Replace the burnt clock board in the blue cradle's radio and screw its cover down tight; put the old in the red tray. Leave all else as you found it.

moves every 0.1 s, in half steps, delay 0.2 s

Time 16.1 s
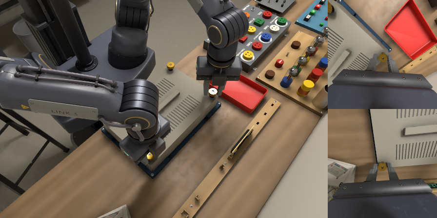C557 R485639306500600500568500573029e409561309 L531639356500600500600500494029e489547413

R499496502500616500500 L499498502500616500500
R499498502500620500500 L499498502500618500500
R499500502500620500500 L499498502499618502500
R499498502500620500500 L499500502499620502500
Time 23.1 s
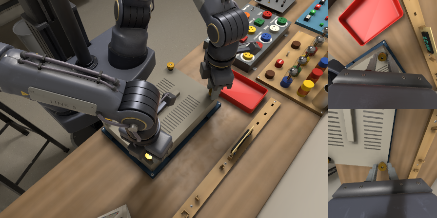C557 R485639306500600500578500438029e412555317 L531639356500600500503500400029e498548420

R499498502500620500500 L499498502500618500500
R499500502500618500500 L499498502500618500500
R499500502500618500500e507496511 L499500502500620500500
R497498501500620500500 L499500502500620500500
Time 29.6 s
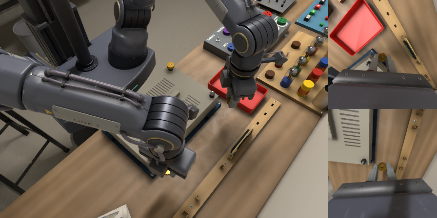C557 R497638295500600500581500441023e422562312 L543638345500600500497500400023e504555409

R499558502500602500500 L502558501498608499500
R499542502500594500500 L497542501500600500500
R499528502500580500500e517504503 L497528501500586500500
R499518502500550500500e510506499 L499518502500552500500
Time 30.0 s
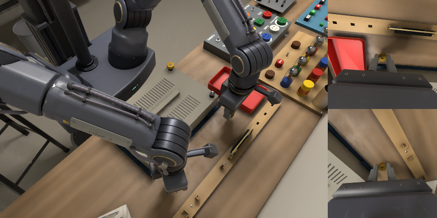C557 R498652294500600500516500401023e428563313 L544652344500600500425500433023e512560407

R497512501500518500510 L499512502500518500511
hold
R497500501
L499500502
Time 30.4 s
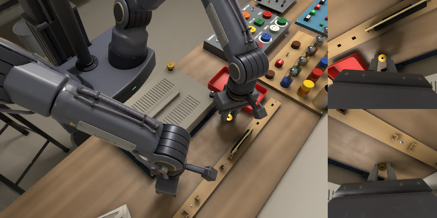C557 R498657294500600500477500403023e430564314 L544657344500600500405500469023e516563408

hold
hold
hold
hold
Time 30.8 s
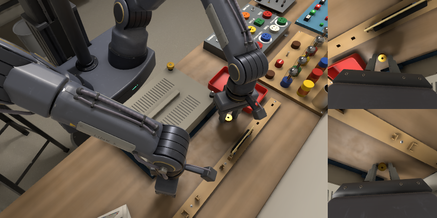C557 R498657294500600500478500403033e430564314 L544658344500600500405500469034e516563407

R499482502 L499482502
R499464502500506500503 L499464502498506499503
R499440502499532502500 L497438501498534499500
R498420503499560502500 L496420502500564500500
R491410511498574499500 L491410511500580500500
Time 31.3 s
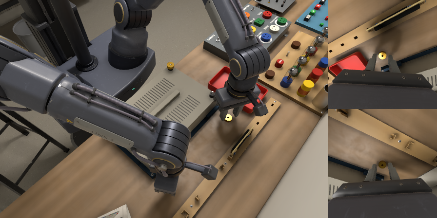C557 R498652294500600500473500404033e429563315 L544652344500600500404500474034e515562409

R480416521498576499500 L480418521500582500500
R465438533500578500500 L466438531500582500500
R455468542500576500500 L455468542500580500500
R439486556500578500500 L440486559500582500500
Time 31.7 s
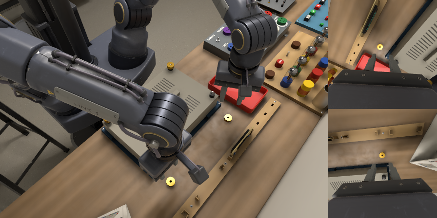C557 R495634297500600499427500432036e425556322 L541634347500600499405500531037e513557417

R425494571500578500500 L425494571500584500500
R419498577500578500500 L419498577500582500500
R419498577500578500500 L417500576500582500500
R418498578500578500500 L416500577500582500500
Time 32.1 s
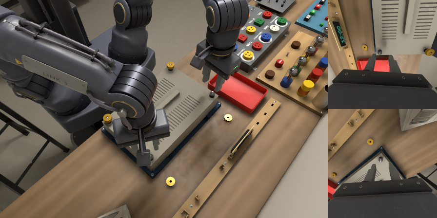C557 R481632310500600499402500483036e413548331 L527632359500600499441501580037e509551430

R419500577500578500500 L419500577500580500500
R421502573502578501500 L423502574502582501500
R429508564502578501500 L430506567502582501500
R450520546500578500500 L449520548500582500500
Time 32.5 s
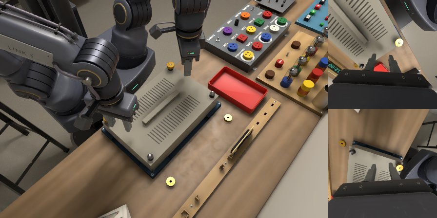C557 R464632326500600499408501540036e395544339 L510632376500600499497501600037e499546447

R470532529500578500500 L471532527500582500500
R487532513502578501500 L488532511502582501500
R496524502500572500500 L495524504500576500500
R500512500500546500500 L497512501500548500500
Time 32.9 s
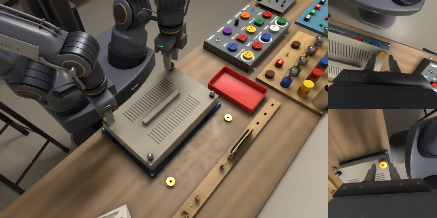C557 R454637335500600499445500584036e384544342 L500637385500600500556500583037e491545455

R499504502
L500500500500502500500
hold
R499498502500500500492 L499498502500500500492
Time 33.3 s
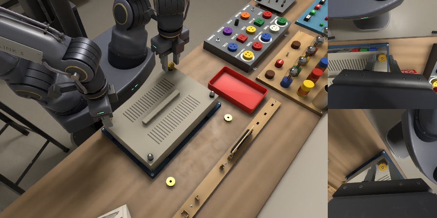C557 R454640335500600500470500595036e386544342 L500640385500600500578500563037e493545454

hold
R498498503499500497463 L497498501500500500463
hold
R499500502500500500500
L499500502
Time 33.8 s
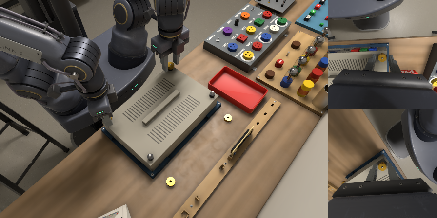C557 R454640335501600500470501596024e385544342 L500640385500600500578500563032e493545454

R499500502500490500500 L499500502500490500500
R499500502500450500500 L499500502500450500500
R499500502500404500500 L499500502500406500500
R499500502500382500500 L499500502500384500500
